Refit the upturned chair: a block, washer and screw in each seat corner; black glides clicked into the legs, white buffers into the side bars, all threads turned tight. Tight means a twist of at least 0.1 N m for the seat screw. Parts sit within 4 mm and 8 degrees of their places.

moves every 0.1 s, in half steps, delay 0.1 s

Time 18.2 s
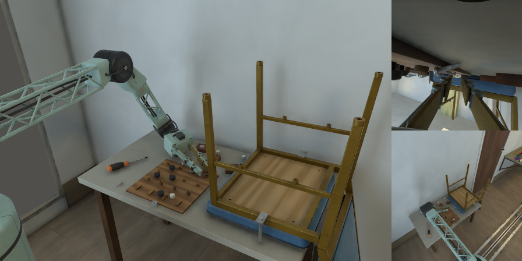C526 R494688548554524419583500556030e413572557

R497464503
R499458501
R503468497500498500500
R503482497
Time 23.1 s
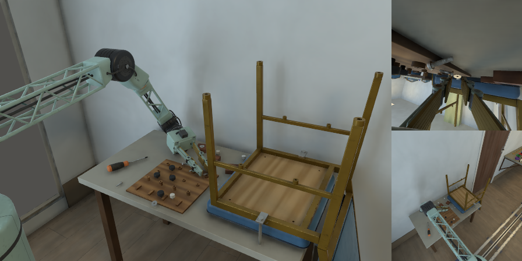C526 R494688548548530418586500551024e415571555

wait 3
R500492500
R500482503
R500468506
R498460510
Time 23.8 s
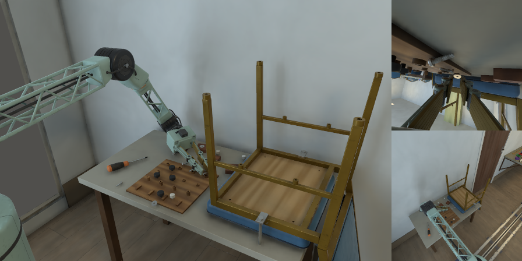C526 R494687548548530418586500551021e415569555

R490466528505496506500
R479480554509492510500
R468488584514486515500
R462498603518482519500
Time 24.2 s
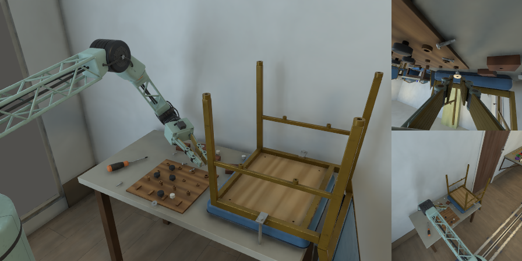C526 R492680555550534420585501553021e411561556

R457498613522478521500
R456500617522476521500
R456498617522474518500
R457500616522474518500
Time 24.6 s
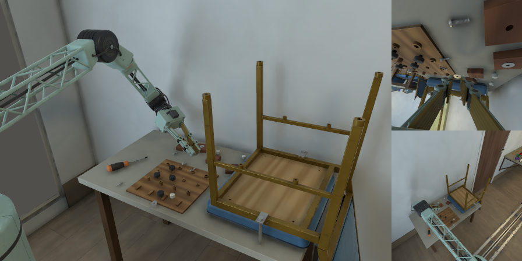C526 R483679579555551434575505566021e400552560

R459500612522474518500
R462498603521474514500
R471498578517480509500
R482500549511486506500
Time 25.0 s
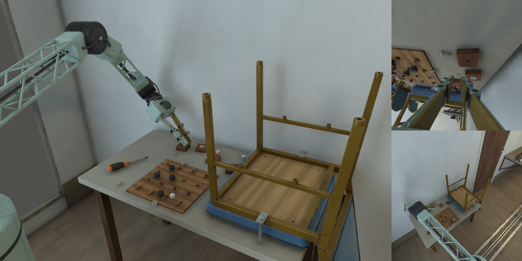C526 R474679603559565452561503579021e390544562

R495502524507492505500
R498500507
hold
hold
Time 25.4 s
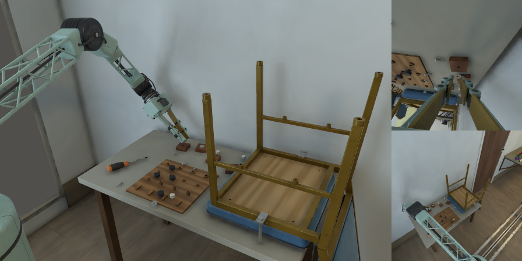C526 R471679609560569459556501583021e388542562

R494506503
R488510508
R488516508
R493518504
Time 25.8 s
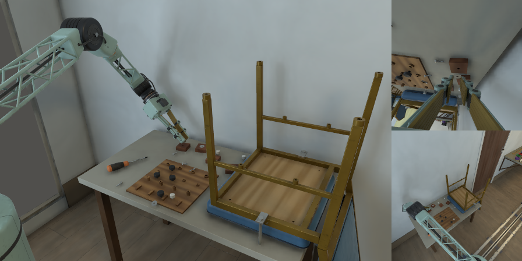C526 R470680610560569460556501583021e387542563

R499520501
R499516501
R500512500
R500506500
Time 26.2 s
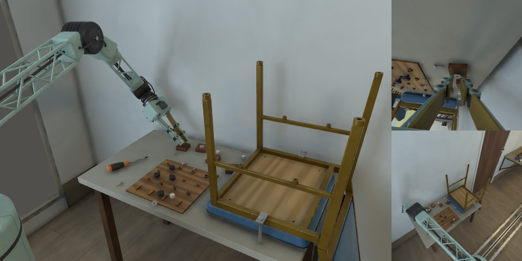C526 R469684611560569459556501583021e387546564

hold
hold
R500502500500500500506
hold
hold
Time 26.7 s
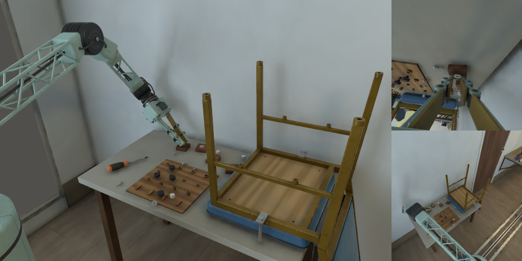C526 R469685611560569459556501583021e387546564

hold
hold
hold
R500484500
R499468499503502500492
